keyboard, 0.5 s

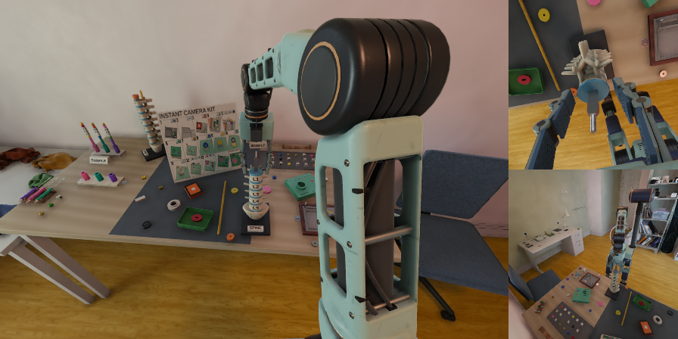R 6 415 519, 0 100 0, 100 0 -1, 61. Base. Camera 702, 0 63 77, 100 0 0

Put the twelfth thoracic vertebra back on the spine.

> r23 w7
